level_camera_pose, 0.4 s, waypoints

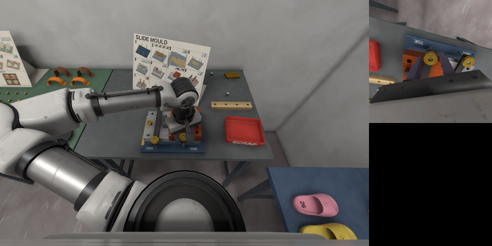R -4 495 293, 0 100 0, -90 0 -44, 43. Base. Head 0 54. Camera 604, 0 81 58, 100 0 0
R499624323500600500410500456043 B500500500 E500500

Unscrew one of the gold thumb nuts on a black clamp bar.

R499624323500600501411499546043 E499500
